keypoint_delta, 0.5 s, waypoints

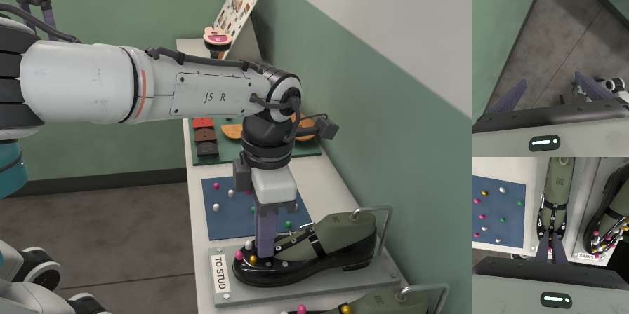R 44 455 448, 1 100 2, 16 1 -99, 10. L -622 384 1286, 0 100 0, 77 0 -64, 128. Camera 522, 0 55 84, 100 0 0

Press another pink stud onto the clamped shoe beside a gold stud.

R500501500498499514502499485 L501499500500499500500499500
